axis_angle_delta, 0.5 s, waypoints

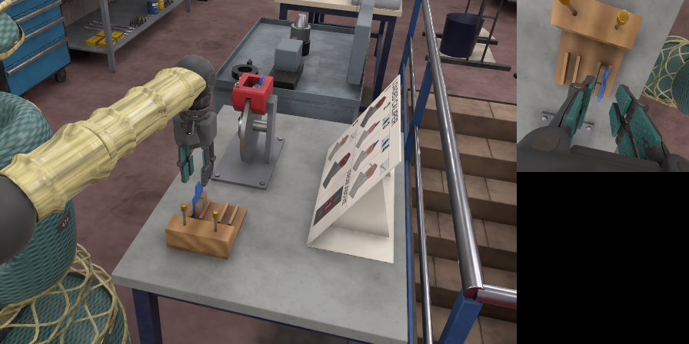R 553 17 125, 1 0 -100, -100 7 -1, 33. Camera 812 -830 753, -11 81 -58, 98 17 5

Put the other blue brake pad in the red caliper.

position: 0.1 0.1 -3.0; rotation: 0.03 0.02 1.00 0.5; gripper: 2.3
